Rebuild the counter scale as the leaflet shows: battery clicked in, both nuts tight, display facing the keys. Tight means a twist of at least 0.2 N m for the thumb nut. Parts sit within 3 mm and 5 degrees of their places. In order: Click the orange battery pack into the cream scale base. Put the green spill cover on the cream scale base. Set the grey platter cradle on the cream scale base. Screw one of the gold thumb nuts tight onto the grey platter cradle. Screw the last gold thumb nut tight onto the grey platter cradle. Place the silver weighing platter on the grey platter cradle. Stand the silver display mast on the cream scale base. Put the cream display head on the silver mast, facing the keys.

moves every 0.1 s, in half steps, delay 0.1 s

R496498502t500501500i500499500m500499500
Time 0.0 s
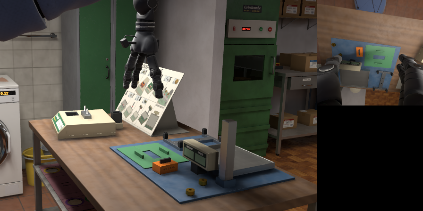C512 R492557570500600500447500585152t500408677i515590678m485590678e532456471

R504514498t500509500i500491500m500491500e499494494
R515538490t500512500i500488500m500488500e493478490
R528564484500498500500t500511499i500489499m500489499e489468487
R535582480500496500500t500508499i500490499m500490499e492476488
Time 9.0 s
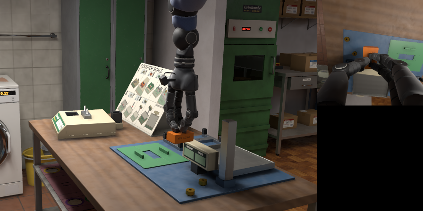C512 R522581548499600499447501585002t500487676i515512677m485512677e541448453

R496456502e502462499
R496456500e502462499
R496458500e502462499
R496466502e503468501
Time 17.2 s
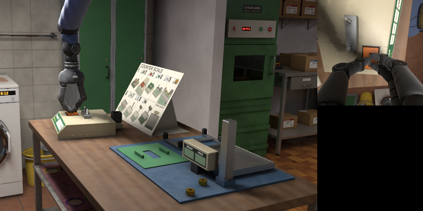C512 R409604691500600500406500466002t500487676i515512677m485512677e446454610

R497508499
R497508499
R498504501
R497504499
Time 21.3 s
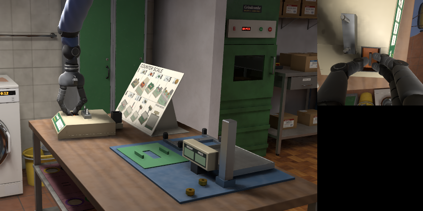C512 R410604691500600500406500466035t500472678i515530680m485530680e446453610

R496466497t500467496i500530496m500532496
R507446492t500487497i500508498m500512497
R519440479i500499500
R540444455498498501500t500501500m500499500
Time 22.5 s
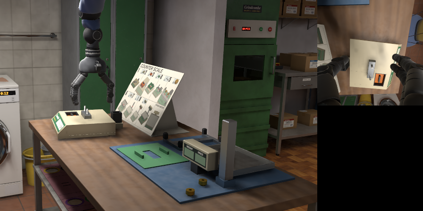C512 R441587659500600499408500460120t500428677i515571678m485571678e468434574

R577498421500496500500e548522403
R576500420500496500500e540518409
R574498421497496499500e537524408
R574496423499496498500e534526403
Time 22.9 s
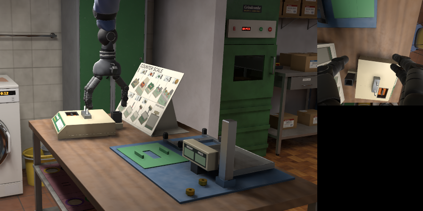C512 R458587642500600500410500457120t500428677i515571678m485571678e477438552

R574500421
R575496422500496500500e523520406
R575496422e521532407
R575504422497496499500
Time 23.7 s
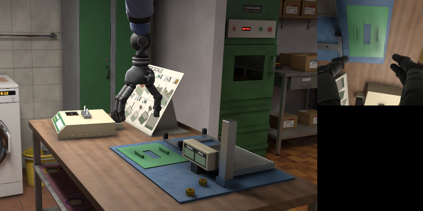C512 R491590608500600500412499452120t500428677i515571678m485571678e484449514

R547570450499496498500e505550478
R530572467e505568482
R515566481e504572485
R504546491e502550495
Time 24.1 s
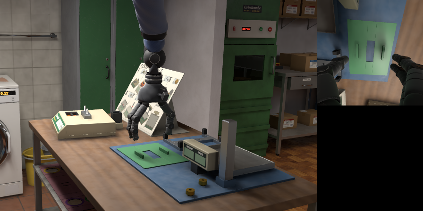C512 R501605599499600499413499450120t500428677i515571678m485571678e485461509

R499526498
R498508501
R496504500
R496500502
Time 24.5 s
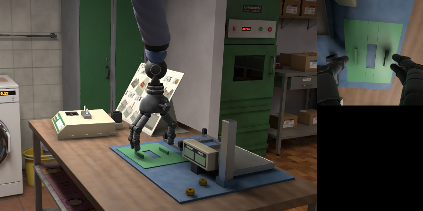C512 R501611598500600499413499450120t500428677i515571678m485571678e485464509

R498498501500500500500
hold
hold
hold
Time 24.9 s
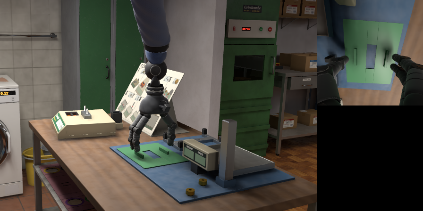C512 R501612598500600499413499450120t500428677i515571678m485571678e485464510

hold
hold
R496496502
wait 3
R496500500
R492504502
R492506502502500499500
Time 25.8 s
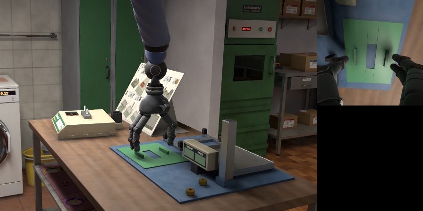C512 R501612598500600499413499450120t500428677i515571678m485571678e485465510

R492506502
R494506501
R494508501
R496508500
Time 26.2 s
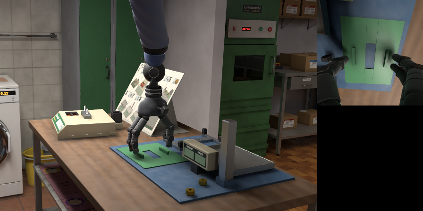C512 R500614598500600500413500450120t500428677i515571678m485571678e485466510

R497508499
R497508499
R496508500
R496508502
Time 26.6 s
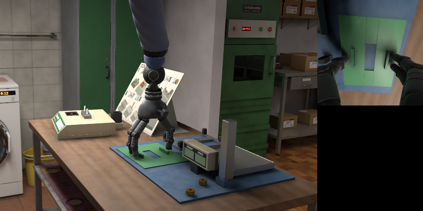C512 R500616598500600500413500450120t500428677i515571678m485571678e485467510

R498506501
R498496501i500499500
Rm500499500
hold
hold
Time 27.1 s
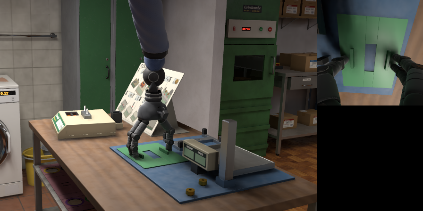C512 R500617598500600500413500450120t500428677i515571678m485571678e485468510

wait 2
Ri500499500m500499500
R496498502t500504500i500495500m500494500
Ri500495500
Rt500504500i500494500m500494500
Rt500503500i500494500m500494500
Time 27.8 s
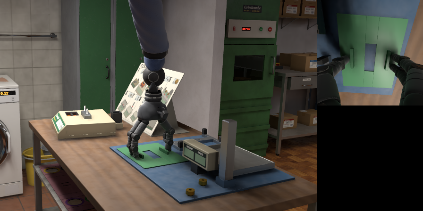C512 R500617598500600500413500450114t500431677i515568678m485567678e485468510

Ri500494500m500494500
Rt500503500i500494500m500498500
Rt500499500i500499500
Rt500505501i500495501m500494501
Rt500511501i500490501m500489501
Rt500516501i500487501m500486501
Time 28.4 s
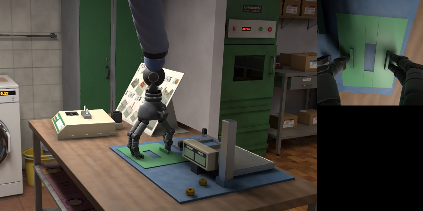C512 R500617598500600500413500450107t500433677i515563678m485562678e485468511

R498494501
R496470502t500517500i500486500m500485500
R493438504m500486500
R486410512501502497500
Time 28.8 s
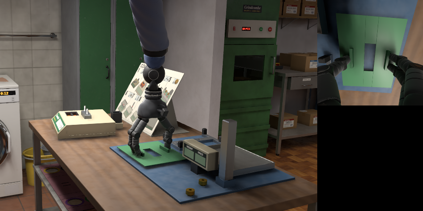C512 R500611599500600500413500450104t500434677i515561678m485561678e485465509

R478398522500504500500e498450496
R466400535498504501500e498448514
R457410548498504501500e498456528
R444426563500504500500e497464544
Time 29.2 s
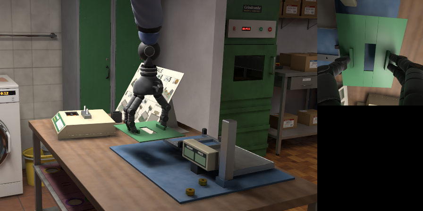C512 R494593604501600500412501452104t500434677i515561678m485561678e485456508

R435444571498504501500
R429462578498504501500
R426476581500504500500
R426490579500504500500
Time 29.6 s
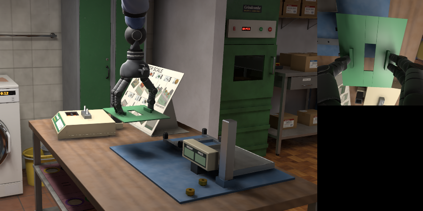C512 R481583619501600500411501455104t500434677i515561678m485561678e484450519

R426494579500504500500e491508585
R425496582501504502500e487506587
R426496584501504502500
R425498582500504500500
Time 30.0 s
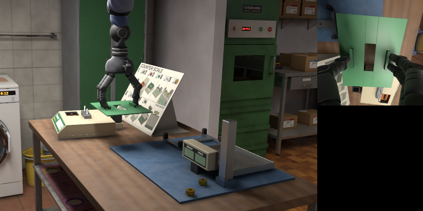C512 R464583639500600500409500458104t500434677i515561678m485561678e481451542

R425496582500504500500
R424498580500504500500e477514585
R424498580500504500500e471512590
R425500582502504499500e467514590
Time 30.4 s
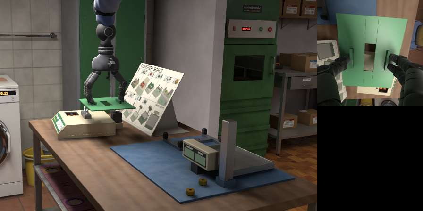C512 R448583656500600500408500461104t500434677i515561678m485561678e476454561

R425504582502504499500e465522587
R428506580502504499500e463520583
R430514575501504502500
R442522562500504500500
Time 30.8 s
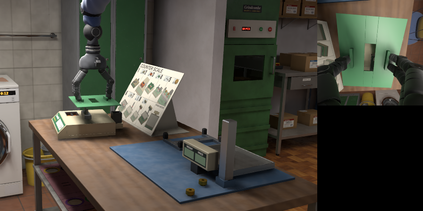C512 R433585673500600500407500464104t500434677i515561678m485561678e468458580

R456526546
R473524527
R487518511
R496508504
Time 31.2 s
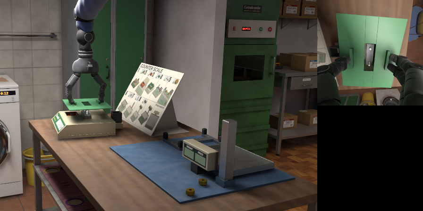C512 R427591680500600499406500465104t500434677i515561678m485561678e464463588

R496502502
R496500500
hold
hold
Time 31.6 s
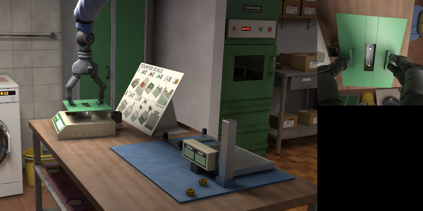C512 R426592680500600500406500465104t500434677i515561678m485561678e464463588

hold
hold
hold
R497498499
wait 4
R496500502500502500500
R496504502
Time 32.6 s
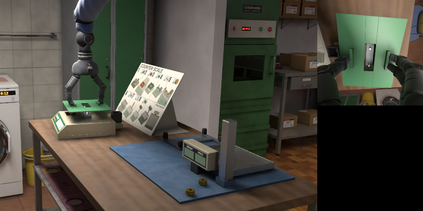C512 R427592680500600500406500465104t500434677i515561678m485561678e464463588

R496506502
R498508501
R497508499
R497508499
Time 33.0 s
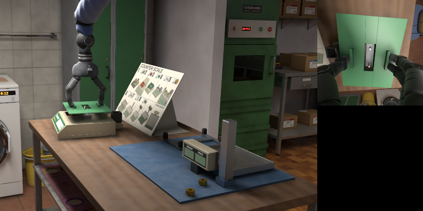C512 R427594680500600500406500466104t500434677i515561678m485561678e464465588

R497508499500500500500
R496508502
R496508502
R498508501
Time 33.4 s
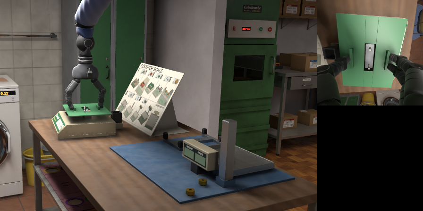C512 R426597680500600500406500466104t500434677i515561678m485561678e463467588

R497508499500500500500
R497508499
R498510501
R498510501
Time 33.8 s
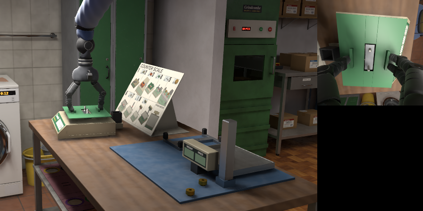C512 R427599680500600500406500466104t500434677i515561678m485561678e463469588

R496508500
R496508500
R498508501
R498508501e496506506
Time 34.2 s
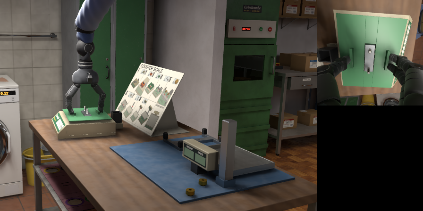C512 R427602680500600500406500466104t500434677i515561678m485561678e463471589

R497508499e496502506
R497508499e497504504
R498508501e498510501
R497506499
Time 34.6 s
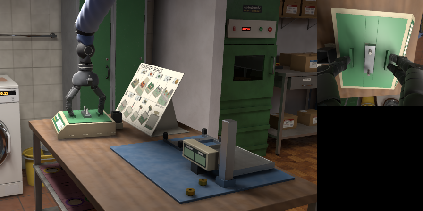C512 R427604680500600500406500466104t500434677i515561678m485561678e463471589

R497496499
hold
R498498501
hold
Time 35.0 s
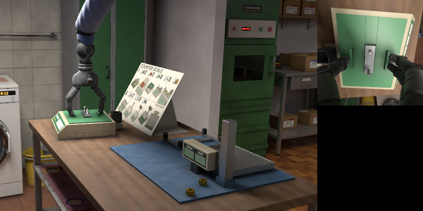C512 R427604680500600500406500466104t500434677i515561678m485561678e463471589

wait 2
Rt500509500i500494500m500493500
R497500499t500501500i500500501m500500501
Rt500499500i500501500m500502500
R497496499t500497500i500503500m500503500
R498492501t500497500i500503500m500503500
R496486502t500493500i500508500m500508500
R496476502t500496500
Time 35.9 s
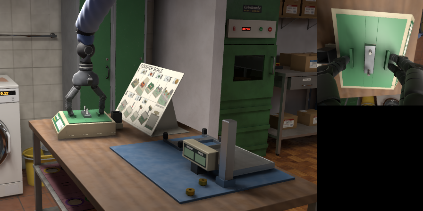C512 R427603680500600500406500466112t500430677i515565678m485565678e463470589

R496468500t500499500
R498458501
R498456501t500501500
R498462501
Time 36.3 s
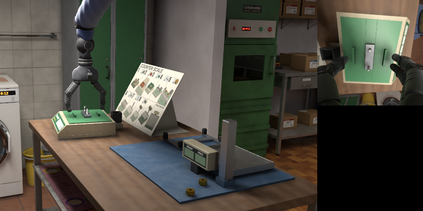C512 R427596680500600500406500466120t500427677i515570678m485570678e464465588

R496476500
R496488502
hold
hold
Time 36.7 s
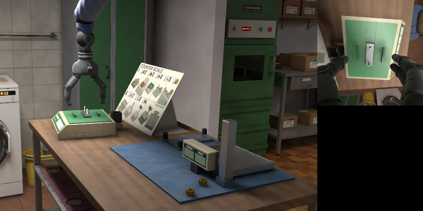C512 R427592680500600500406500466120t500428677i515571678m485570678e464464587

R496498500
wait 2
Rt500499500i500501500m500501500
Rt500494501i500506501m500506501
Rt500487501i500513501m500513501
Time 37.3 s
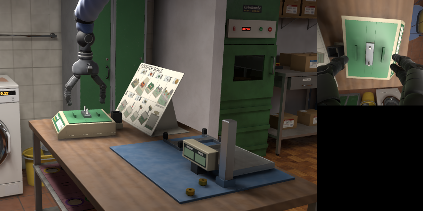C512 R427592680500600500406500466122t500427677i515571678m485571678e464464588

Rt500484500i500516500
Rt500491500i500513499m500513499
Rt500496500m500508499
Rt500497499
